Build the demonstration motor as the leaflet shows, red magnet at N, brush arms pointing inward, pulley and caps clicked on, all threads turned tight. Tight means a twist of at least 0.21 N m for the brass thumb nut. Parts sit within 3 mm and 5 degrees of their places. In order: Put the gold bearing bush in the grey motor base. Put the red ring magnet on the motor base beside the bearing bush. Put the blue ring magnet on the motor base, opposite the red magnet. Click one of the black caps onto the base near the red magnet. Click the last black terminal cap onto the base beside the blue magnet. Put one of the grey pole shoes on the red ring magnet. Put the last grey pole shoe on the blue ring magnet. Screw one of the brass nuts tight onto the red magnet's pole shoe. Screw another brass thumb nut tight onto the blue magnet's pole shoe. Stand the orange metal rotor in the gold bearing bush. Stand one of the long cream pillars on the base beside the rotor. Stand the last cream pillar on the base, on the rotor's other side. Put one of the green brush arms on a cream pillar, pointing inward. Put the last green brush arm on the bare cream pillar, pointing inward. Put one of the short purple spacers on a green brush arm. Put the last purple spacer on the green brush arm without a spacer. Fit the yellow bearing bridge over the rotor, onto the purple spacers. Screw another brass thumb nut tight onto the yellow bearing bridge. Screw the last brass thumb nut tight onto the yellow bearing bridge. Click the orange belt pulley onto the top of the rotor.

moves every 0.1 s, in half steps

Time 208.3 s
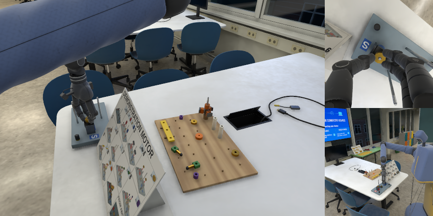C535 R413637434500600499429500570015t500480676i515518677m485518677e494508379

R498496501502544499500
R498496501502524499500
hold
hold
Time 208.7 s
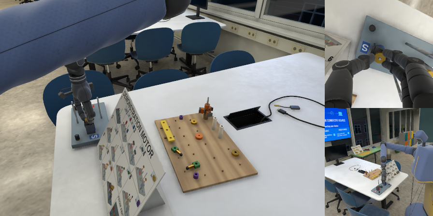C535 R413637434500600500439500580015t500480676i515518677m485518677e495509379

R499498503500524500500
R498498501500546500500
R498496501500556500500
R498498501500554500500i500484494m500480492e508508494
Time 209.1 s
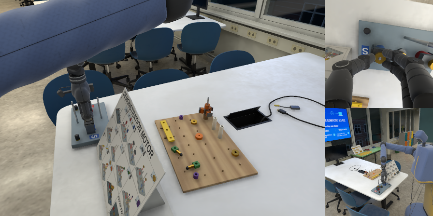C535 R413637433500600500464500593016t500480676i515517677m485519678e495511379

R499498503500536500500
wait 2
Rt500519492i500488496m500484494
Rt500507498i500496499m500494499
Rt500499500i500501500m500501500
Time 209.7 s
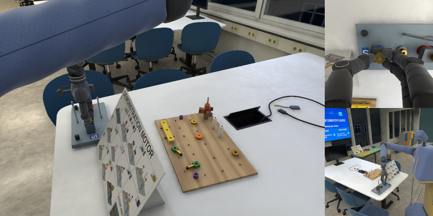C535 R413637433500600499473501596017t500479676i515517677m485519678e495511379

R501498502t500498500i500502500m500502500
Rt500498500i500504500m500503500
Rt500497500i500504500m500504500
Rt500495500i500506500m500506500
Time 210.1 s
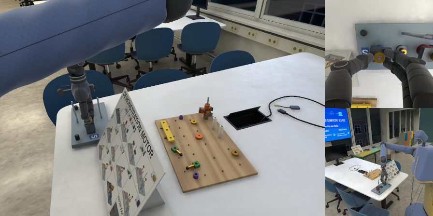C535 R413637434500600499474500597024t500475677i515522677m485522678e495511378

Rt500495500i500507500
Rt500498500i500505501m500504500
Ri500502501m500503500
R497494499m500501500
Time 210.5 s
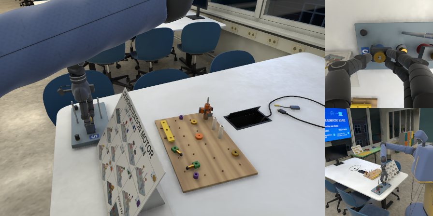C535 R413637434500600500475500597033t500471677i515527678m485527678e495511378

R497480499
R500460500
R510444508500496500500e503454479
R524434518500492500500e495424474
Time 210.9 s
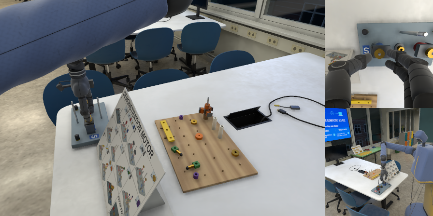C535 R414630434500600500474500596033t500472677i515527678m485528678e495505376

R548434533500490500500e498430468
R568442543500488500500e509454463
R583454548500488500500e517476461
R590466547500488500500t500499500e515486467
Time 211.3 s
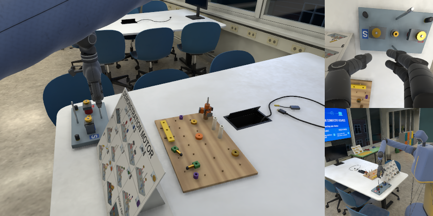C535 R427619443499600500466500594033t500472677i515527678m485528678e496494369

R596472546500490500500e513492472
R595476544501490497500
R599482538501490497500
R600486536501488497500
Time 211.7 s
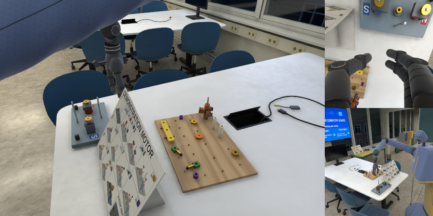C535 R448614452499600500459500591034t500471677i515527678m485528678e499492363

R603488532502488499500e511500482
R604490529502490499500e509500485
R604492525501490497500e508502488
R603494523501490497500e506506493
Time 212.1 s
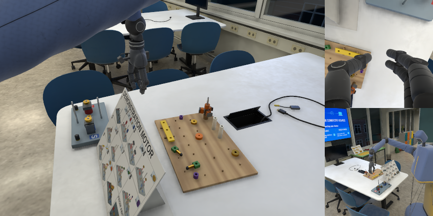C535 R471613458498600500451499587034t500471677i515527678m485528678e501492359

R604494520501490497500e506506493
R607496517501490497500e506508495
R606498511501488497500e505510497
R607500508501488497500e504512500
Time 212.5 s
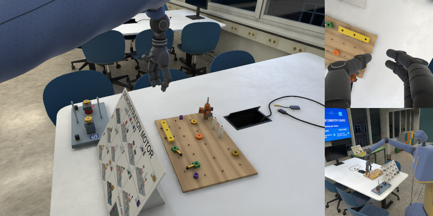C535 R493613462498600500444499583034t500471677i515527678m485528678e502492358

R608500505501490497500e503512501
R606500502501490497500e502512504
R607504497501490497500e503516505
R605506494501488497500e502518510
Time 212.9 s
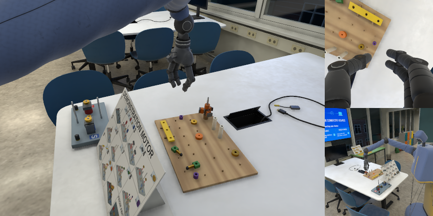C535 R514614463498600500439499579034t500471677i515527678m485528678e503494358

R603508490502488499500e504524509
R600508487501488497500e510542508
R587512484501490497500e511546510
R572514485501492497500
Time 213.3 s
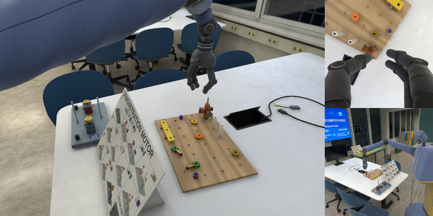C535 R538617460498600501431498573034t500471677i515527678m485528678e505500358

R551516486501492497500
R533514489
R513508494499498498500
R502502499
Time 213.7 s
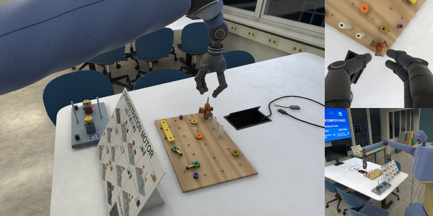C535 R546620458498600501429498570034t500471677i515527678m485528678e506503359

hold
hold
R496512495
R497530493500502500500
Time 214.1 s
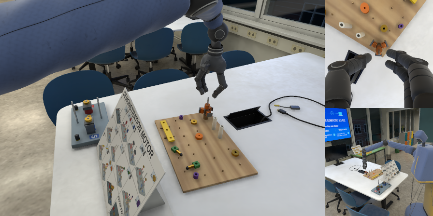C535 R546621458499600500429499570034t500471677i515527678m485528678e506504359

R497546495
R497552499e510556507
R496552500e510558507
R497548499t500504500i500495500m500496500
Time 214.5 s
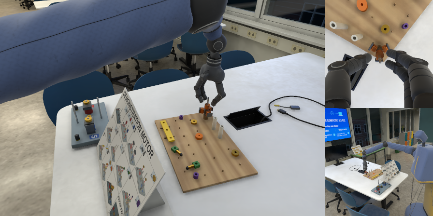C535 R546632458499600500429499571034t500471677i515527678m485528678e508512359

R497534499t500505500i500494500m500495500
R496522500502500499500t500505500i500494500
R497510499t500505500i500494500m500495500
Rt500505500i500494500m500495500
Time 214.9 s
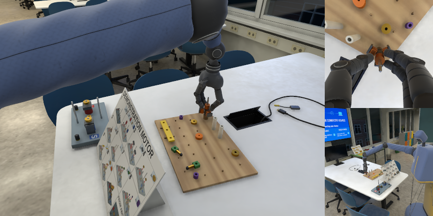C535 R546639458499600501429499571023t500477677i515521678m485523678e508516359

R497496499t500505500i500494500m500495500
Rt500505500i500494500m500495500
Rt500501500i500494500m500495500
Rt500505498i500496498m500496499
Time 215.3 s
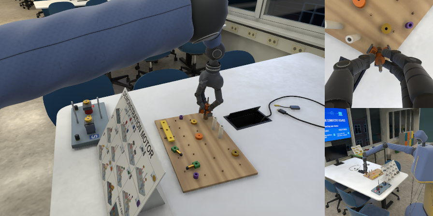C535 R546639458499600501429499571014t500480677i515515679m485518679e508516359

R497496499t500515493i500489494m500490495
R497486499t500525488i500483491m500483492
R497472499t500526487i500482492m500481492
R497452499m500481492
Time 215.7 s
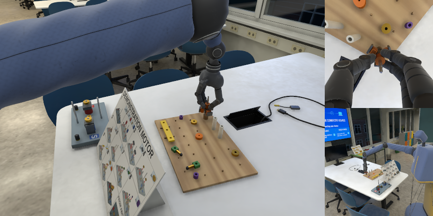C535 R546637458499600501429499571010t500483676i515513677m485517678e508515359

R492438497
R471428498
R446424496m500480492e495458489
R421428496500498500500
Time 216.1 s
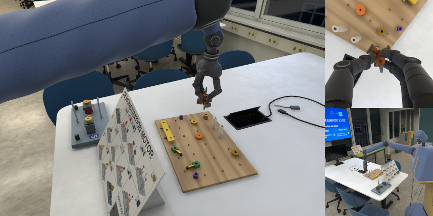C535 R541624457499600501429498571010t500483676i515513677m485517678e509507355

R405430495
R398436494498498501500
R394442494498498501500e494468492
R389446494e493470494
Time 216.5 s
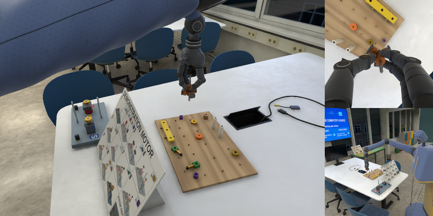C535 R521611456500600501428499570010t500483676i515513677m485517678e508498350

R387448494499498503500e492474497
R389452494499498503500e485462505
R388454496e477450508
R386458495498498501500e477458513
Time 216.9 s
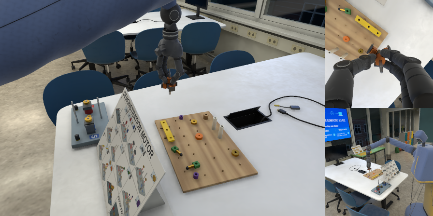C535 R499602455499600501428499569010t500483676i515513677m485517678e506489348

R383462494e482474513
R385466493e484482514
R386468495501498502500e482478517
R383472494e469458523
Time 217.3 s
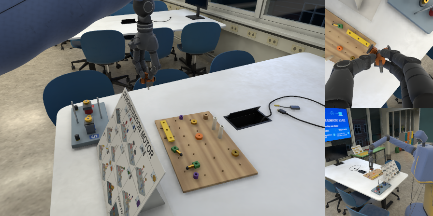C535 R475595454500600501427499568010t500483676i515513677m485517678e501483351

R381476495499498503500e464456527
R378482494e469474532
R378488494e475490536
R380496493501498502500e476498539
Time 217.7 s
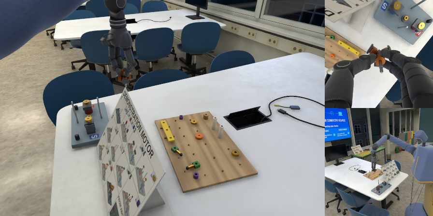C535 R450592453500600501426499568010t500483676i515513677m485517678e494475357

R383504494e474502545
R383516494m500479491e472508550
R383526494499498503500e471516557
R392544495e473526561
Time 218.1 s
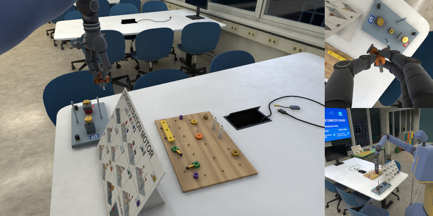C535 R427595452499600501426499567010t500483676i515513677m485517678e488475368

R403560494500498500500e475536564
R419578496500498500500e480548562
R437588496501498502500e485560558
R459586497501498502500e500570544
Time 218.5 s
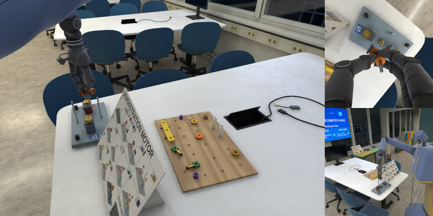C535 R410611451500600500425499566009t500483675i515513677m485517678e482484381

R477576497e507574534
R488560499e510560522
R495542498i500484494e506540513
R497520499e504520505
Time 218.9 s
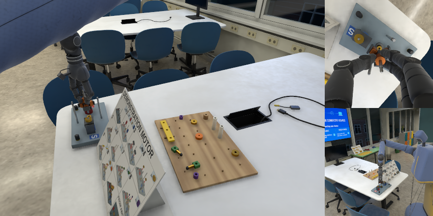C535 R407625451499600500424499565010t500483675i515513677m485517678e483495387

R497504499e503510501
Re504504498
hold
hold
R497502499501498502500
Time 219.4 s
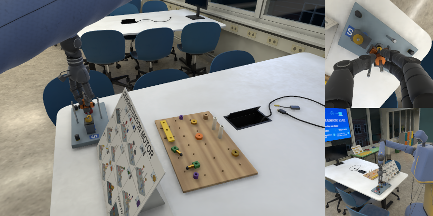C535 R407626451499600501424499565009t500483676i515512677m485517678e483496387

R497506499503494503500
R498508496503494503500
R498506496503496503500
R497506499
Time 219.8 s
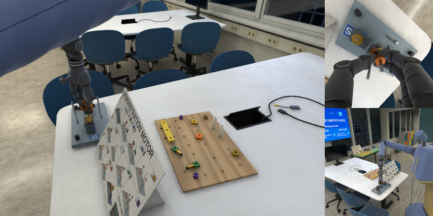C535 R407629451497600503422496563009t500483676i515512677m485517678e485498386

R496504500501498502500
R496502500
R497502499
hold
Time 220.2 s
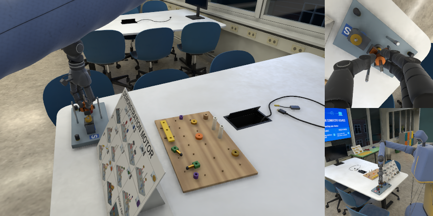C535 R406630451496600503422495562009t500483676i515512677m485517678e486500386

hold
hold
hold
R497508499
R500520500
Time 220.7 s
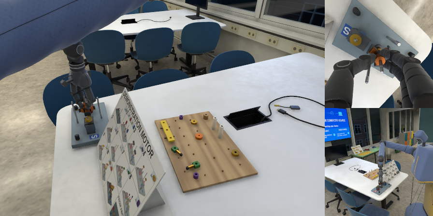C535 R406632451496600503422495562009t500483676i515512677m485517678e486500386

R500524500e497518508
R498518501t500518492i500488495m500483493e498510505
R497508499t500506498i500496499m500494498e499508503
R497502499t500499500i500501500m500501500
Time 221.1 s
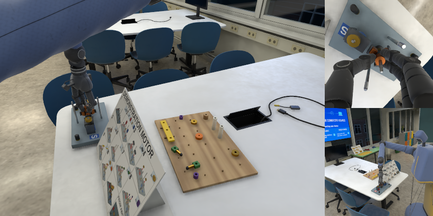C535 R407636451496600503422495562011t500482676i515513678m485518678e486503387

R497500499t500498500i500502500m500502500
Rt500497500i500503500m500503500
Rt500496500i500504500m500504500
Rt500490500i500514500m500509500
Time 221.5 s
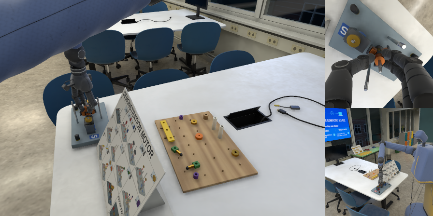C535 R407636451496600503422495562019t500478676i515517678m485522678e486503387

Rt500488501m500507500
Rt500489501i500509500
Ri500505500m500501500
Rt500501500i500501500
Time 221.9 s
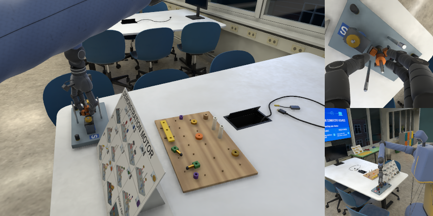C535 R407636451496600503422495562039t500466677i515528678m485527678e486503387

Rt500504500
hold
Rt500503500i500499500
hold
R497488499
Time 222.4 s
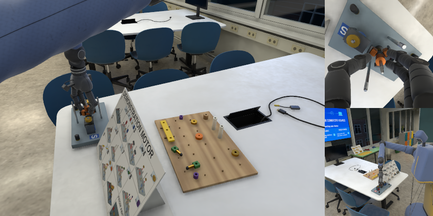C535 R407636451496600503422495562034t500471677i515528678m485527678e486503387

R497470499
R499446498
R502428499
R518420496e508448465
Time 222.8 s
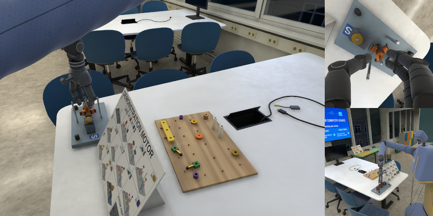C535 R407627451496600503422495562034t500471677i515527678m485527678e486498384

R548418494e522450448
R575430492e537462432
R595450492e544478427
R605468489t500504500i500496500m500496500
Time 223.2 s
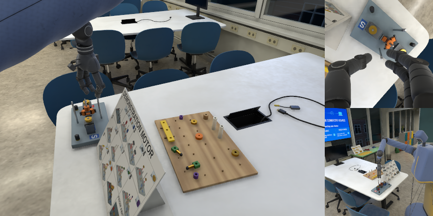C535 R421613449495600503422494562033t500471677i515527678m485527678e493488371

R608478490
R605488489t500501500i500501500m500499500
R608494490t500506498i500496499m500495499e538506439
R611498488t500501500i500498500m500499500e534506440
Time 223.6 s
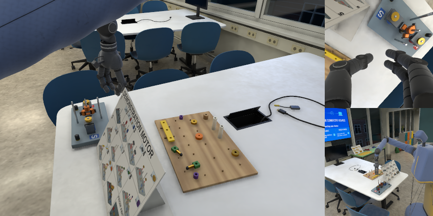C535 R445610447495600503422494562027t500475676i515525677m485524678e502489357

R610500489t500506498i500496499m500496499e530508446
R610506489t500511497i500492498m500492498e529514449
R608508490t500498501i500500501m500501501e527516453
R607510488m500503501e526518455
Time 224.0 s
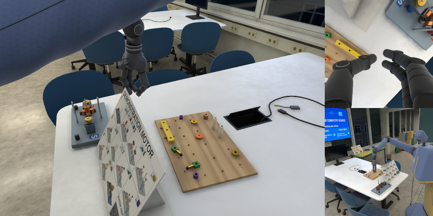C535 R468612445495600503422494562013t500483674i515519676m485518677e508491345

R607510488e522516461
R610514489502500499500e519516465
R608516490i500501500
R609516488
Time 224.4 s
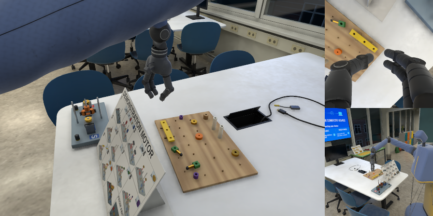C535 R491615443494600504422493562024t500476677i515522678m485523678e512494337

R607518488
R606518491e510520489
R604520492
R605522489e515542493
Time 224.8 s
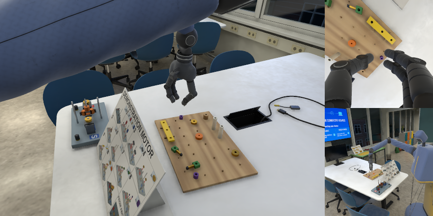C535 R514620441494600504422493562025t500476677i515523678m485523678e514498334

R604524487e516552497
R604528487e511542504
R600528492e503528516
R592526493
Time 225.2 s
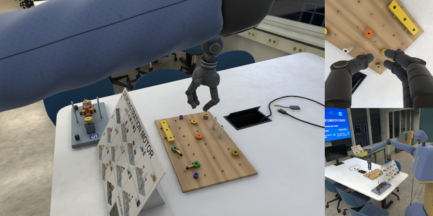C535 R537626438494600504422493562025t500476677i515523678m485523678e516506334

R578524493
R563524493e505544515
R541522494e506546513
R524518495
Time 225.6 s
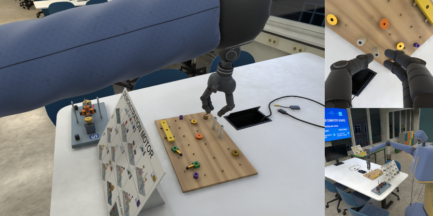C535 R551632437494600504422493562025t500476677i515523678m485523678e517512336

hold
hold
R496494500500500500500
hold
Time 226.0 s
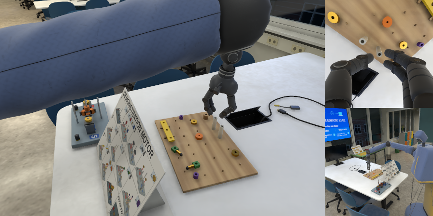C535 R552633437494600504422493562025t500476677i515523678m485523678e517513336

hold
R496510500
R496520500
R496528500
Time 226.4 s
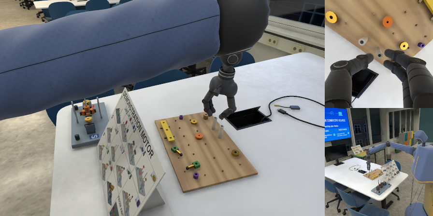C535 R552636437494600504422493562025t500476677i515523678m485523678e518515336

R498530501t500504500i500496500m500496500
R497526499t500505500i500495500m500495500
R497516499t500505500i500495500
Rt500505500i500495500m500495500
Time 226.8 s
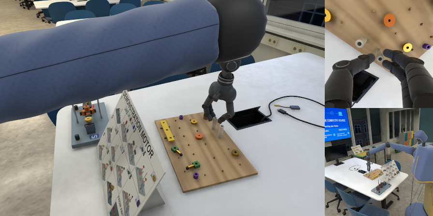C535 R552642437494600504422493562016t500480677i515519678m485519678e518518337

Rt500505500i500495500m500495500
R497496499t500505500i500495500m500495500
Rt500505500i500495500m500495500
Rt500501500i500499500m500495500
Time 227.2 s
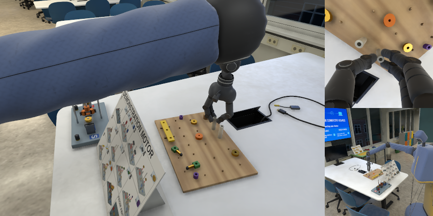C535 R552642437494600504422493562006t500485677i515514678m485514678e518518337

Rt500503499i500497499m500498499
R497496499t500509496i500493497m500494497
R497486499t500514493i500490495m500491495
R496474500t500511495i500492497m500493497
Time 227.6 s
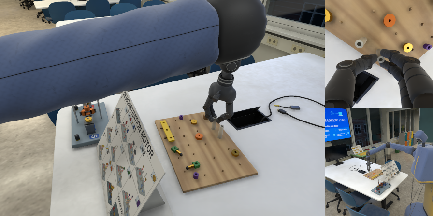C535 R552641437494600504422493562002t500487676i515511677m485513678e518518337

R491460500m500491497
R482452499500498500500
R461448500500496500500i500495498e497476495
R435450503500494500500e497470493
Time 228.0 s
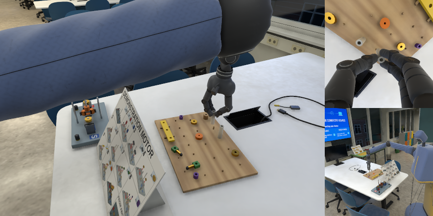C535 R548633437494600504421493561002t500487676i515510677m485513678e518513334

R411456503500492500500
R397460506500492500500t500510496i500494498m500490496
R392464505498494501500t500511496m500489496
R391466506499494503500t500512495i500493497m500488495e495484504
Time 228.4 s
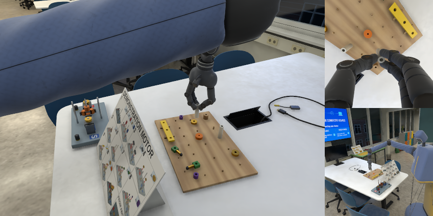C535 R529625439495600504418493556002t500488676i515510677m485513678e518508331

R389468507499494503500t500514494i500491496m500487494e494484507
R391470506501494502500e493486510
R391472506498492501500i500492497
R388474505499492503500m500486494
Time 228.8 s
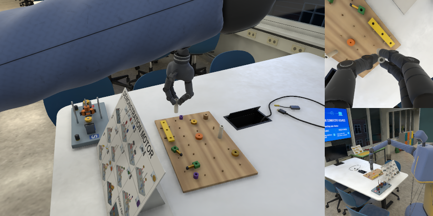C535 R506619440495600504415494552001t500488676i515509677m485513678e516504332

R386474506499494503500
R388476505501494502500e489488525
R389476507501494502500e486484531
R387476508499494503500
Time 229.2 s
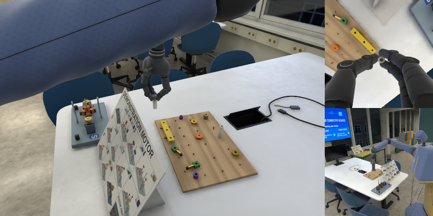C535 R483614441494600504413493548001t500488676i515509677m485513678e514500337

R389480507499494503500
R386480506498492501500
R388480505500494500500t500512495i500495498m500487495e479486545
R389480507501494502500t500510496i500496499m500488496e475484547
